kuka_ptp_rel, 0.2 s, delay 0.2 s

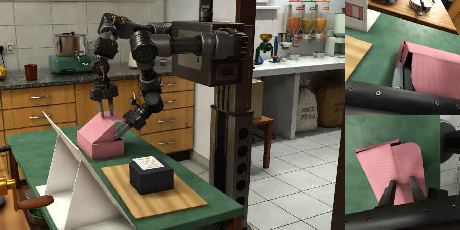R joints 101 -5 -116 73 -69 24 78, 538 -4 153, -10 0 -99, -99 -2 10, 32. L joints 94 -13 -145 115 -82 -60 61, 537 108 88, 82 0 -57, 1 -100 2, 2. Torso joints 760. Base. Camera 1121 1677 618, -46 -85 -26, -88 47 0

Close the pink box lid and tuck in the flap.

R: PTP_REL {A1 -0.95, A2 -0.28, A3 -0.55, A4 -0.69, A5 0.52, A6 -0.47, A7 -0.26}
L: PTP_REL {A1 -0.75, A2 6.33, A3 1.98, A4 3.43, A5 6.13, A6 -6.74, A7 -11.15}
L: GRIP(13.7)
SET_torso({t1 8.8})
